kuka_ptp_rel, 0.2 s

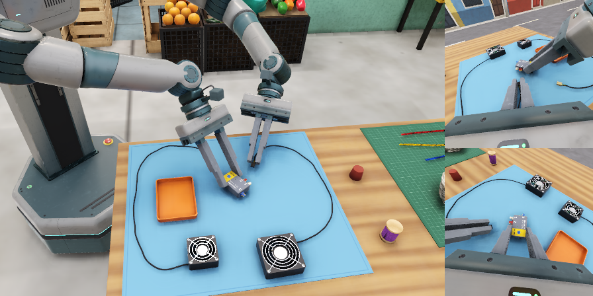R joints 87 2 -111 72 -132 65 94, 814 45 26, 66 -7 -74, -10 -100 1, 39. L joints 65 35 -75 64 124 -40 115, 822 132 31, 39 -78 -50, -90 -44 -1, 9. Torso joints 659. Camera 1165 -407 667, -46 55 -69, 74 67 4

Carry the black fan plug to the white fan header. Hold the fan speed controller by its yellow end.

R: PTP_REL {A1 0.25, A2 4.23, A3 -0.82, A4 3.29, A5 -1.03, A6 -8.62, A7 -8.45}
R: GRIP(0.2)
L: PTP_REL {A1 0.12, A2 -2.33, A3 0.94, A4 -3.69, A5 0.77, A6 -2.83, A7 -2.63}
L: GRIP(0.0)
